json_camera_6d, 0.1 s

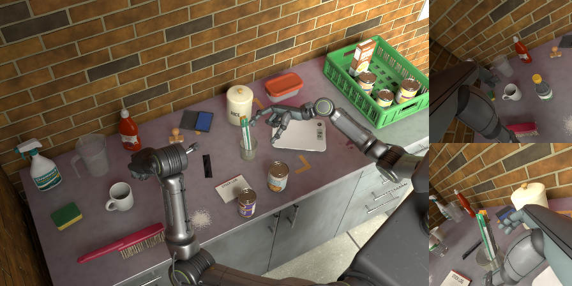R 192 -47 1779, -67 74 6, -63 -61 48, 97, tips 18 0 149, 28 116 149, 7 113 149, -12 48 78, -25 47 70. L -177 104 1373, 1 62 79, 70 56 -45, 114, tips 18 13 147, 28 -124 149, 8 -124 149, -12 -48 79, -25 -46 71. Camera 1492, -1 -62 -79
{"right": {"position": [0.192, -0.047, 1.779], "rotation": [-0.393, -0.279, -0.876, -0.634, -0.608, 0.478], "gripper": 0.097, "thumb": [0.018, 0.000, 0.149], "index": [0.028, 0.116, 0.149], "middle": [0.007, 0.113, 0.149], "ring": [-0.012, 0.048, 0.078], "little": [-0.025, 0.047, 0.070]}, "left": {"position": [-0.177, 0.104, 1.373], "rotation": [0.717, -0.551, 0.426, 0.697, 0.561, -0.447], "gripper": 0.114, "thumb": [0.018, 0.013, 0.147], "index": [0.028, -0.124, 0.149], "middle": [0.008, -0.124, 0.149], "ring": [-0.012, -0.048, 0.079], "little": [-0.025, -0.046, 0.071]}}

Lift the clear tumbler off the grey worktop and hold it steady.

{"right": {"position": [0.188, -0.044, 1.779], "rotation": [-0.393, -0.280, -0.876, -0.634, -0.607, 0.478], "gripper": 0.094, "thumb": [0.018, 0.001, 0.148], "index": [0.028, 0.111, 0.149], "middle": [0.007, 0.110, 0.149], "ring": [-0.012, 0.048, 0.078], "little": [-0.025, 0.047, 0.071]}, "left": {"position": [-0.177, 0.104, 1.373], "rotation": [0.717, -0.552, 0.426, 0.697, 0.562, -0.446], "gripper": 0.114, "thumb": [0.018, 0.013, 0.147], "index": [0.028, -0.124, 0.148], "middle": [0.007, -0.124, 0.149], "ring": [-0.012, -0.048, 0.079], "little": [-0.026, -0.046, 0.072]}}
